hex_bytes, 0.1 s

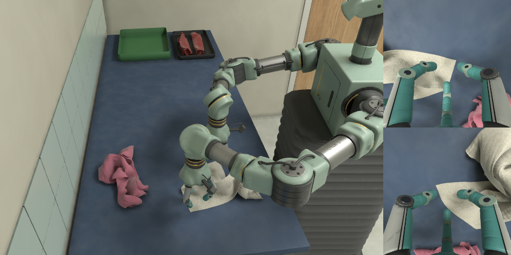R 86 825 912, 0 100 0, -35 0 -94, 47, tips 0 -32 147, 27 15 146, -28 16 147. L 11 825 719, 0 100 0, -49 0 -87, 47, tips 0 32 147, 27 -16 147, -27 -16 146. Base. Camera 874, 0 61 80, 100 0 0

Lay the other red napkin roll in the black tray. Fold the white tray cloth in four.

7FC7F984E800800800AB48008008008008008008008008007FA803854800800800AA7800800800800800800800800800800800800
